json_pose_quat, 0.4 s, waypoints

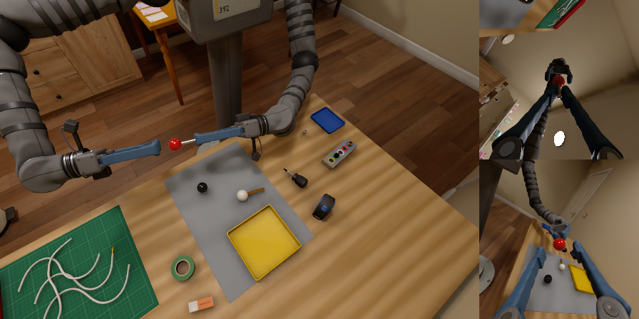R 390 -436 999, 21 97 -9, 70 -9 71, 60. L 419 -318 986, -21 -97 8, 67 -8 74, 7. Camera 783 -417 1475, -44 28 -86, 53 85 0
{"right": {"position": [0.390, -0.436, 0.999], "rotation": [0.189, -0.351, -0.649, -0.648], "gripper": 0.060}, "left": {"position": [0.419, -0.318, 0.986], "rotation": [0.654, 0.653, 0.175, -0.338], "gripper": 0.007}}

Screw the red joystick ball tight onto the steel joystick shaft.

{"right": {"position": [0.379, -0.466, 1.014], "rotation": [0.191, -0.353, -0.647, -0.648]}, "left": {"position": [0.491, -0.299, 0.979], "rotation": [0.600, 0.659, 0.301, -0.340], "gripper": 0.000}}
